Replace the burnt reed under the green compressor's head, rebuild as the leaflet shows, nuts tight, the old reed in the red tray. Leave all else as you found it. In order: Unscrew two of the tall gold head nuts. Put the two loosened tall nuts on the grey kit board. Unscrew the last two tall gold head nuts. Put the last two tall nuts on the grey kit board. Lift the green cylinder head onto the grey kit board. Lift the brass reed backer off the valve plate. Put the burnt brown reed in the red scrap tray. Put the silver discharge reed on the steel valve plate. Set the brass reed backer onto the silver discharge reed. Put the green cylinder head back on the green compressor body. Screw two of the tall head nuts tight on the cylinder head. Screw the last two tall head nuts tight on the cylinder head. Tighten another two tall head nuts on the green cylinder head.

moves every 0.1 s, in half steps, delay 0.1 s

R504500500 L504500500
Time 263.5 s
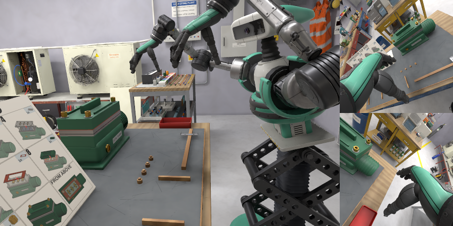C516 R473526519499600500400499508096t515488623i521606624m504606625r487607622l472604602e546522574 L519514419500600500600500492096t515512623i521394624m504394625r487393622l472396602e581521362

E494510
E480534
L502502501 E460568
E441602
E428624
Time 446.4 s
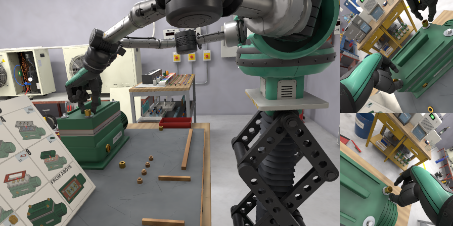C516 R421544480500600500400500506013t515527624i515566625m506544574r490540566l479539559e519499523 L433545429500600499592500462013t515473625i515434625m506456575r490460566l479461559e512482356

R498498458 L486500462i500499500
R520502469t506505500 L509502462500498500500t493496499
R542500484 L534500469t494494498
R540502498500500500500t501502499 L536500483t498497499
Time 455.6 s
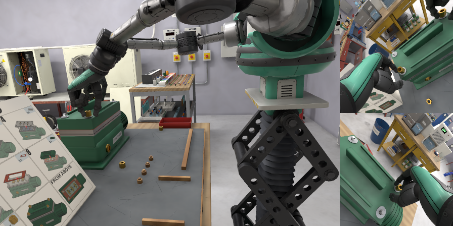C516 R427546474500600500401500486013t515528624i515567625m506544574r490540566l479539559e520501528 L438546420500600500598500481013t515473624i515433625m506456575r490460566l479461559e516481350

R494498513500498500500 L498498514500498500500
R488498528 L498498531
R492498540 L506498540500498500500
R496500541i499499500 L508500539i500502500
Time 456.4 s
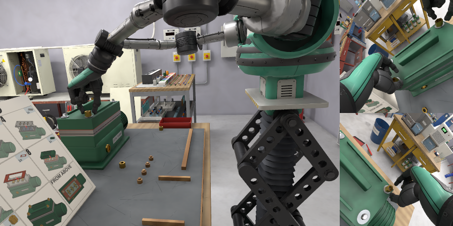C516 R420545480500600500401500484013t515528624i515567625m506544574r490540566l479539559e519500526 L433546429500600500599500483012t515473624i516434625m506456575r490460566l479461559e511481358

R504500461500498502500e501502496 L492500459e513496480
R506498459e494496485 L494500458498498502500t495499500
R526500470t507504500 L515500463t492497500i500499501
R543498490t506506500 L537498478500498500500t493494499
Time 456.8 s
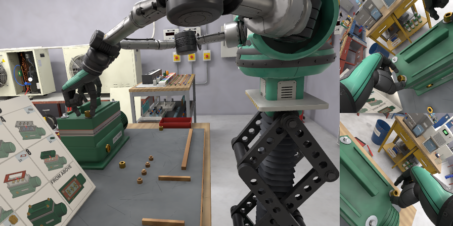C516 R421545474500600500401500483017t513523625i515566625m506544574r490540566l479539559e518500522 L432546422500600499599500484016t517477625i515434625m506456575r490460566l479461559e512481356

R533506517502498500500t502503500 L537504505t498497499
R507500533t499500500 L517498530500498500500t501499500
R496498541 L508496541
R494500539 L508500539i500502499
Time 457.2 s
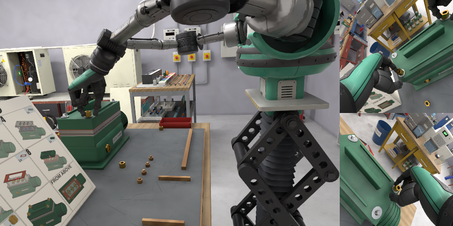C516 R425545476499600500402499482013t516528624i515568626m506544574r490540566l479539559e520501529 L437546423500600500599500486014t514472624i515431626m506456575r490460566l479461559e514481353

R475500526500500498500 L484500531500500500500t501501500
R456496502i500496499 L460498518i500506499
R469496478500498500500i500499500 L464498491500498500500i500502500
R495498466500498502500 L485500470
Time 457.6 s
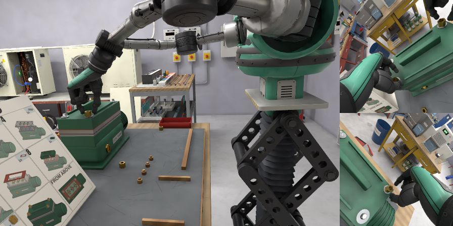C516 R420545480500600500402500482013t515527624i515566625m506544574r490540566l479539559e519500526 L433546429500600500599500486013t515473624i515434625m506456575r490460566l479461559e510481358

R506500461500498502500 L494502460i500499500
R508500458t505502500 L494500458t495499500
R526500472500498500500t507504500 L517500463500498500500t492496499
R545500489t509507500e516502552 L539502474t491493499e524492468
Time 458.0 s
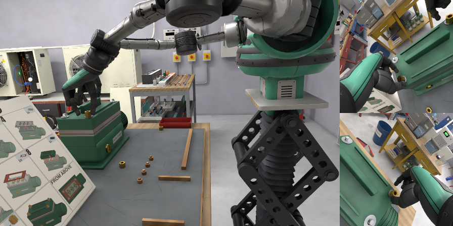C516 R421545476500600500402500481018t509522625i515567625m506544574r490540566l479539559e518500522 L432546424500600500599500486018t521478625i515434625m506456575r490460566l479461559e512482356

R531502518t503503500 L535502505500498500500t497496499
R507500531500498500500t499500500 L515498530t501500500
R496500541 L508498541
R494500541 L506500542500500500500i500502500
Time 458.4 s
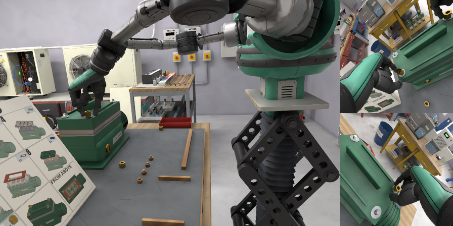C516 R425545476499600500402499479013t516528624i515568626m506544574r490540566l479539559e520501529 L437546423500600500599500488014t514472624i515431626m506456575r490460566l479461559e514481353

R473500524 L484500529500498500500
R455496498498498500500i500496499 L460498514i501506499
R470496476i500499500 L464498489i500502499
R495500466500498500500 L485502470
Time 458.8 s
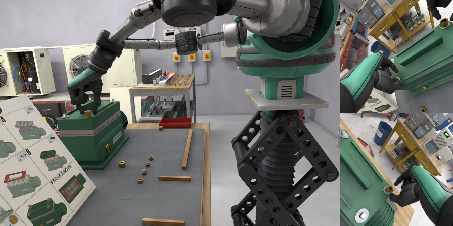C516 R420545480500600500402499478013t515527624i515566625m506544574r490540566l479539559e519500526 L433546428500600500599500489013t515473624i515434625m506456575r490460566l479461559e510481358

R506500461 L494500460500498500500i499499500
R510500458500498500500t505502500 L496500458e513496482
R526498472t507505500 L517500465500498500500t493495499e519494475
R543500492t508507499 L539500478t493493498e524494468
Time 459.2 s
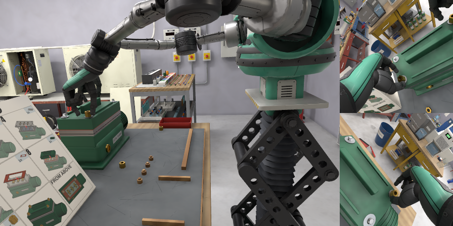C516 R421545474500600500403500477017t513523625i515566626m506544574r490540566l479539559e518500522 L432546422500600499599500490017t517477625i515434625m506456575r490460566l479461559e511482356

R523504519t502503500 L527502508500498500500t498497499e507496491
R490500528t499500500 L496498529t501500500
R479496521t498499500 L484498529
R489502508
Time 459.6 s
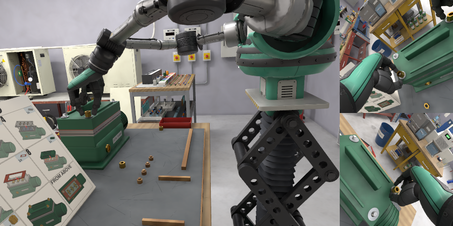C516 R423545476499600500403499477012t516528625i515566626m506544574r490540566l479539559e520501527 L435546424500600500600500491012t514472624i515434625m506456575r490460566l479461559e513481354

hold
hold
hold
L502498502
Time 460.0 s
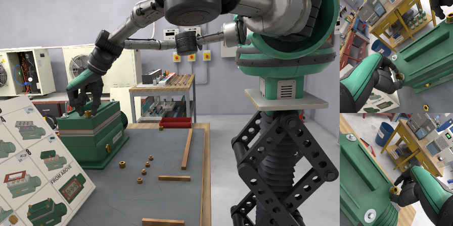C516 R423545477500600500403500477013t515527624i515566626m506544574r490540566l479539559e520501526 L435547424500600500600500491013t515473624i515434625m506456575r490460566l479461559e512481356

R501500504 L503498504
L503496504
R502498502
R502498500 L500498500
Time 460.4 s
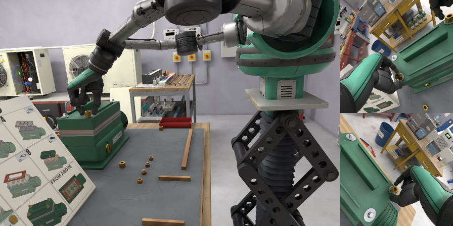C516 R423545477500600500403500477013t515527624i515566626m506544574r490540566l479539559e520501527 L435546425500600500600500491013t515473624i515434625m506456575r490460566l479461559e512481356

hold
hold
R500500500500496500500 L500500500500498500500
R500500500500492500500 L500500500500494500500
R500498500500484500500 L500500500500486500500
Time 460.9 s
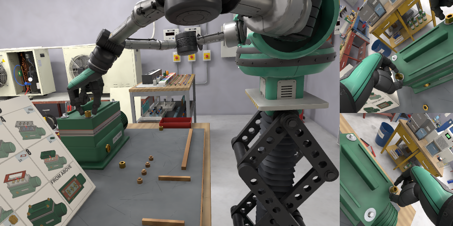C516 R423545477500600500403500476013t515527624i515566626m506544574r490540566l479539559e520501527 L435546425500600500600500491013t515473624i515434625m506456575r490460566l479461559e512481356

R500498500500478500500 L500500500500480500500
R500498500500472500500 L500500500500474500500
R502500500500468500500 L500500500500472500500
R502500500500468500500 L500502500500474500500
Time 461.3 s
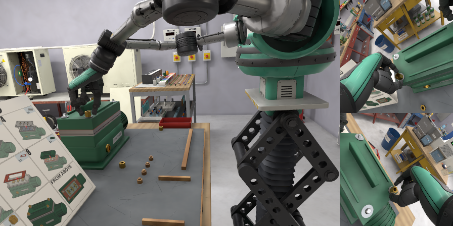C516 R423545477500600500407500463013t515527624i515566626m506544574r490540566l479539559e520501527 L435546424500600500600500504013t515473624i515434625m506456575r490460566l479461559e511481358

R500500500500474500500 L500502500500476500500
R500498500500482498500 L500500500500482500500
R500498500500488498500 L500500500500490500500
R500498500500494500500 L500500500500496500500i501500500
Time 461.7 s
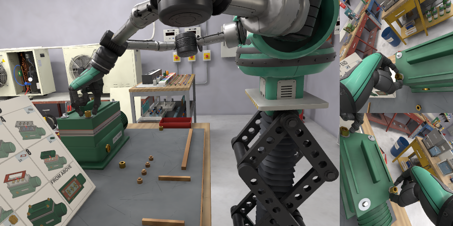C516 R423545477500600500416500446013t515527624i515566626m506544574r490540566l479539559e519502525 L435547424500600500598500521013t515473624i515434625m506456575r490460566l479461559e509481361

hold
hold
Rt500503500i500496500 L502500500t500498500i499502500
Rt499505500i500494500 Lt500496500i499504500
Ri500494500
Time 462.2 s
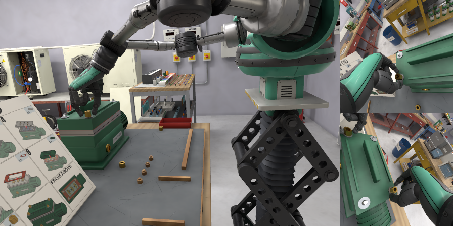C516 R423545477500600500417500444012t515528624i515566626m506544574r490540566l479539559e519502524 L435547425500600500597500523012t515472624i516434625m506456575r490460566l479461559e509481361

Rt500504500i501494500 Lt500496500i500504500
Rt500499500i501494500 Lt500497500i500505500
Rt502514496i503485495m500500499r500500499l500500499 Lt500501500
Rt503529488i505471486m500500497r500500497l500500497 Lt500499500i500501500
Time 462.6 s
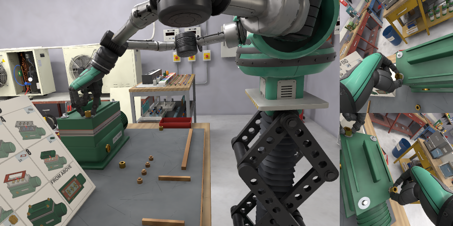C516 R423545477500600500417500444006t515531625i516561626m506544574r490540566l479539559e519502524 L435547424500600500597500522006t515469624i515438626m506456575r490460566l479461559e509481361

Rt505540479i508462476l501500497 Lt501484495i502515494m500500498r500500499l500500499
Rm500500497r500500497 Lt503469487i505528486m500500497r500500497l500500497
Rt505540479i507462477m500500497r500500497l501501498 Lt505460479i508536478l501500497
Ri508462477m500500497l500500498 Lm500500497r500500497
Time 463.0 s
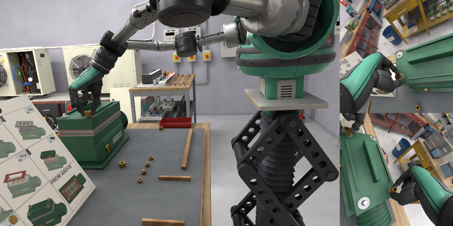C516 R423545477500600500417500444003t515533624i516558625m506544571r490540563l479539556e519502524 L435547424500600500597500523004t515467624i516441625m506456573r490460565l478461558e509481361

Rm500500497r500500497l500500498 Li507536479m500500497r500500497l501499498
R502498500500502500500m500500497r500500497l500500498 L500498500500502500500m500500497l500500498
R502498500500516500500e502492512 L500498500500516500500m500500497r500500497l500500498
R502498500500530500500m500500497r500501498l500501498 L500498500500530500500m500500497r500500497l500500498e512496482
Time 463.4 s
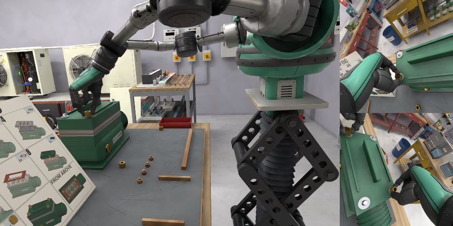C516 R423545477500600500417500445003t515533624i516558625m506544567r491540559l479540554e519502525 L435547424500600500598500522003t515466624i516441625m506456570r490460561l479460555e509481361

R500498502500538500500 L500498500500538500500
R500498502500540500500 L500498500500540500500m500500497r500499498l500499498
R500498502500540500500t509539480m500501498r499501499l500501499 L500498500502540502500
R500498502502540500500 L500498500502540502500m500500497r500499498l500499498
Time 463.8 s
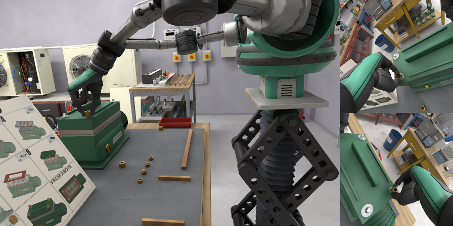C516 R423545477500600500406500466002t511534624i516558625m506544565r491541557l479541552e520500527 L435547424500600500600500499003t516466624i516441625m506456567r490460558l479460553e511481357

R501498504502540502500 L500498502500540500500
R501498504500540502500t513539479m500500499r500502499 L500498502500540500500m500499498r499499499l500499499
R501498504500540500500 L502498502500540500500
R501498504500540500500 L502498502500540500500
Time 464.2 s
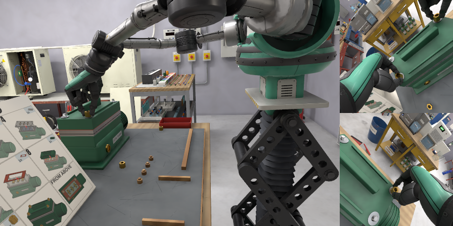C516 R423545476499600500400499493003t509534623i517558625m506545563r490542556l478542551e519499526 L435547424500600500596500471003t518466624i516441625m506455564r490459557l478459551e513482353

R501498504502540500500 L500498502500540500500t500463480i508537478r500498499
R503496504502538500500t515539479 L501498504502538500500e501502496
R503496504500524500500e494494487 L503498504500524500500
R503498504500510500500 L503498504500510500500
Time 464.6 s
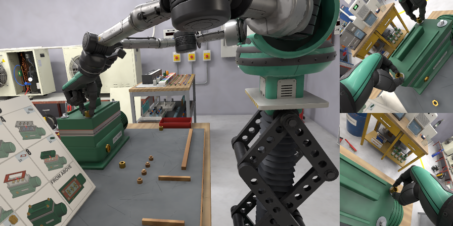C516 R423545477499600500402499520002t509534623i517558625m506545563r490543556l478542551e518499521 L434547424500600500585500447003t520466624i516441625m506455563r490457556l478458551e514483352

hold
Rt516539479
L502498502t498463481
hold
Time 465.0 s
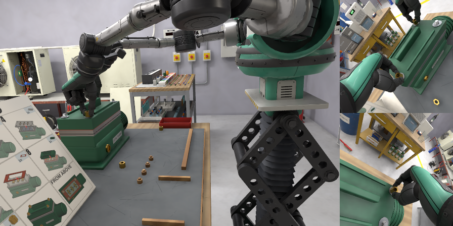C516 R423545477499600500403499524002t510534623i517558625m506545563r490543556l478542551e518498521 L434547424500600501582501443003t520466624i516441625m506455563r490457556l478458551e514483352

hold
Rt516540478
Rt514535483i506467482 Lt499468485i507533482
Rt506515495i502485494 Lt498486495i502515494
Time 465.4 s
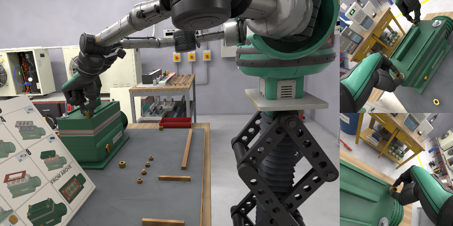C516 R423545477499600500403499524003t512534624i517558625m506545563r490543556l478542551e518498521 L434547424500600501582501443003t519466624i516441625m506455563r490457556l478458551e514483352

Rt499500500i500501500 L503498504t500501500i500499500
R502498502t499499500
Rt499498500i499501500 Lt500501500i500498500
Rt500498499i500501499 Lt500501500i500499500
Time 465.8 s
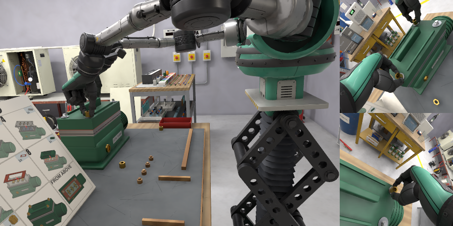C516 R423545477499600500403499524006t511532624i517561626m506545563r490543556l478542551e518498521 L435547424500600501582500443007t519468624i515439625m506455563r490457556l478458551e514483352

Rt500496499i499503499m500500501 Lt500504500i500496500m500500501
Rt502495500i499506499m500500502r500499502l500498504 Lt498505500i499495500m500499503r500501502l500501501
Rt503497501m500498507r500498506l500499503 Lt497504500i499496500m500501506r500502506l501502505
Ri499503500m500499505r500498504l501498506 Lt497501500i500499500m500503506r500502504l500502504
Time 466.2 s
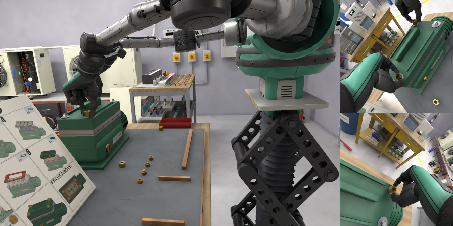C516 R423545477500600500403499524011t512528623i516564625m506545563r490543556l478541552e518498521 L435547425500600501582500443012t519471624i515435625m506455564r490457556l478458551e514483352

Rt502500501m500500506r500497504l501499504 Lm500502506r500502507l501501506
Rm500500502r500498503l501499504 Lm500500505
Rm500500502r500499503 Lr500501505l501500504
Rm500500502l500500502 Lm500500502r500500502l500500502
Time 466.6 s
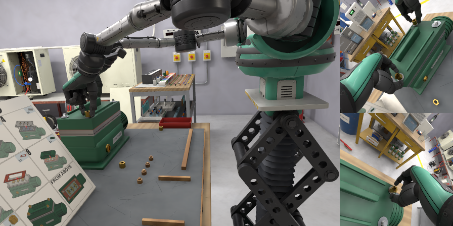C516 R423545477500600500403499524014t514527625i515567625m506544570r490539562l479539558e518498521 L435547424500600500582500443013t516473624i515434625m506457571r490460564l479461557e514483352

Rr500500502 Lm500500502
Rm500500502r500500502 Lt499500500
Rm500500502r500501501
Rr500501501
Rm500500502
hold
L500500498
hold
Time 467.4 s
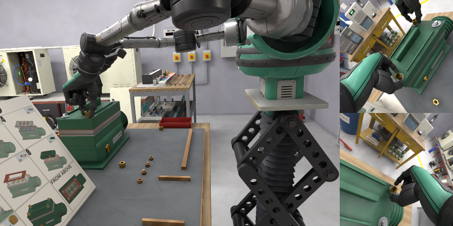C516 R423545477500600500403499524013t515527625i515567625m507543574r490540566l479539560e518498521 L435547424500600500582500443013t515473624i515434625m506456574r490460566l479461559e514483352

hold
hold
R500500500500496500500 L500500500500498500500
R500500500500492500500 L500498500500492500500
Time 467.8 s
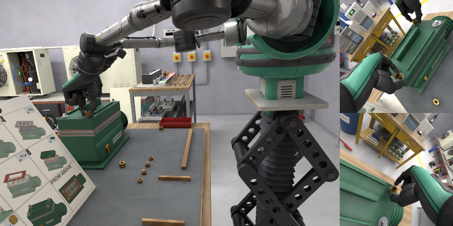C516 R423545477500600500403499524013t515527625i515567625m507543574r490540566l479539560e518498521 L435547424500600501582500443013t515473624i515434625m506456574r490460566l479461559e514483352

R502500500500484498500 L500498502500484500500
R502500500500476498500 L500498502500478500500
R500500500500472500500 L502500502498474500500
R500502502498472500500 L502500502498474500500
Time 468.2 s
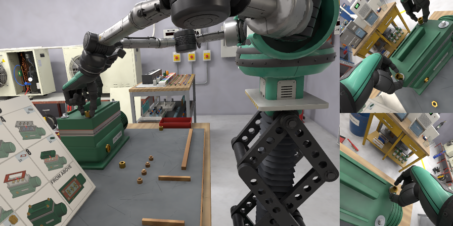C516 R423545477500600500401500511013t515527625i515567625m507543574r490540566l479539560e518498522 L434547424500600501588500453013t515473624i515434625m506456574r490460566l479461559e514482352

R500500502498478500500 L500498502500480500500
R500500500500486500500 L500498502500488500500
R500500498500494500500 L500500500500494500500
hold
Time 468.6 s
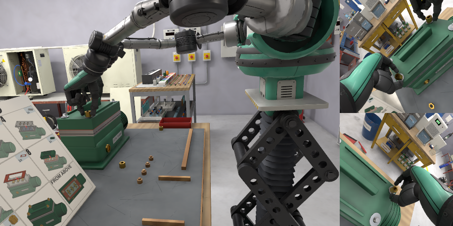C516 R423546477500600500400500498013t515527625i515567625m507543574r490540566l479539560e519499525 L435547425500600500593500464013t515473624i515434625m506456574r490460566l479461559e514482353

hold
Rt501504500i500499501 Lt500498500i500503500
Rt501506500i500497501 Lt500496500i500505500
Rt500506500i500496500 Li500505500
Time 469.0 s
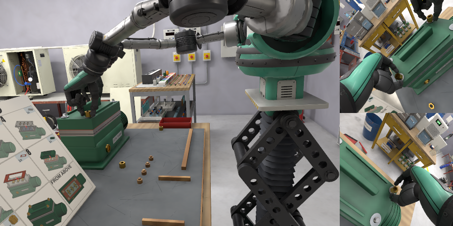C516 R423546477500600500400500497012t515529625i515567626m507543574r490540566l479539560e519500525 L435547424500600500594500465011t515472624i516435625m506456574r490460566l479461559e514482353

Rt500505500i500493500 Lt500496500i500505500
Rt500501500i501493500 L500498500t500497500i500505500
Ri501494500 Lt500502500
Rt500509497i501491497 Lt501487496i502515495m500500498r500500499l500500499
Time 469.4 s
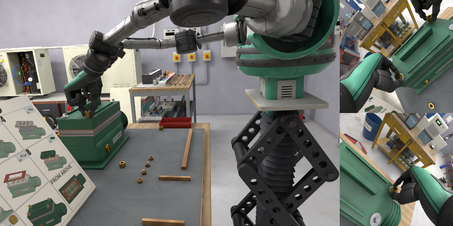C516 R423546477500600500400500497006t515532625i516561626m507544574r490540566l479539560e519500525 L435547424500600500594500465006t515469624i515440626m506456574r490460566l479461559e514482353

Rt503526490i504477490m500500497r500501498l500500498 Lt503471488i505528486m500500497r500500497l500500497
Rt505539481i507466481r500500497l501500497 Lt505460480i508537477m500500497l501500497
R502498500t506542478i507463478m500500497 Li508535478m500500497r500500497
Rt505541478i505463477m500500497r500500497l501501497 Lt505460480i507536478m500500497r500500497l501499498
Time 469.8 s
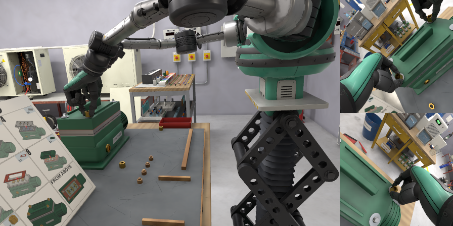C516 R423546477500600500400500498003t516534624i518559626m507544572r490540564l479539557e519500525 L434547424500600500594500465003t515468624i517443625m506456572r490460563l479461557e513482353

Rm500500497r500500497 Lt505461480m500500497l501500498
R502498500500502500500i508463478m500500497l500500498 L502498500500502500500m500500497r500500497l500500498
R502498502500514500500m500500497r500500497l500500498 L502498500500514500500m500500497r500500497l500500498
R500498502500526500500 L502498500500526500500
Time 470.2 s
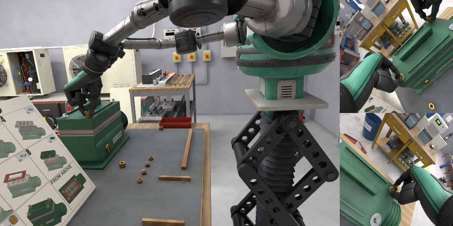C516 R423546477500600500400500499002t514534624i516559625m507544568r490540561l479540555e519500525 L434547424500600500593500464003t515467624i516442625m506456568r490460560l479460554e514482353

R500496500500534500500m500500497r500501497l500501498 L502498500500534500500m500500497r500499498l500499498
R500496502502536500500 L502498500500536500500e501504496
R500496502502536500500t510540478m500500497l500501498 L502498502500536500500
R503496504502534500500r499501498 L502498502500534500500t502462480m500499498r499499499l500499499
